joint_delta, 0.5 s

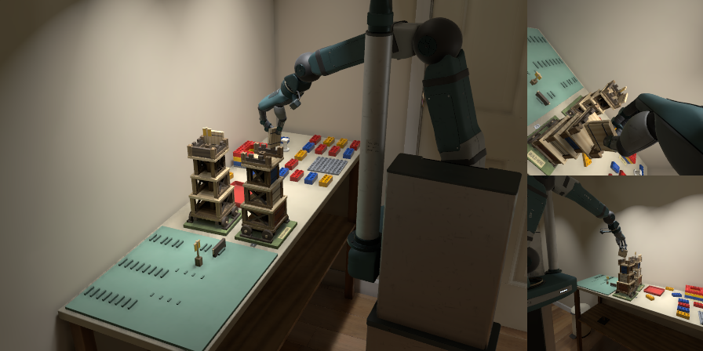R joints -76 10 104 26 -21, 195 541 359, 23 4 -97, -4 100 3, 5, tips 15 36 124, 21 56 125, 4 56 125. Torso joints 676. Base. Camera -1102 -142 931, 78 44 -44, 47 -88 -3

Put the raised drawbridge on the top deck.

R500491480529500495t501510497i500494498m500496499 B500500500
